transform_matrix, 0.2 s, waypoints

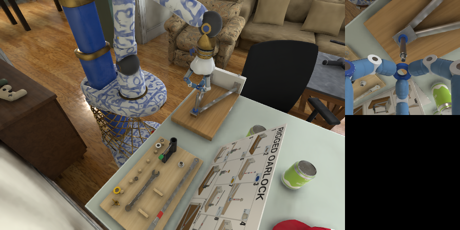R 430 5 952, -1 1 -100, 93 37 -1, 19, tips 0 -18 131, 15 8 131, -15 8 131. Base. Camera 606 -550 1407, -32 59 -74, 87 49 2
matrix: -0.373 0.928 -0.011 0.430 0.928 0.373 0.007 0.005 0.011 -0.007 -1.000 0.952; gripper: 0.019; thumb: 0.000 -0.018 0.131; index: 0.015 0.008 0.131; middle: -0.015 0.008 0.131
base: 0.000 0.000 0.000

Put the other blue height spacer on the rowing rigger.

matrix: -0.373 0.928 -0.019 0.431 0.928 0.373 0.005 0.005 0.012 -0.016 -1.000 0.942; gripper: 0.004; thumb: 0.000 -0.011 0.127; index: 0.004 0.002 0.124; middle: -0.004 0.002 0.123
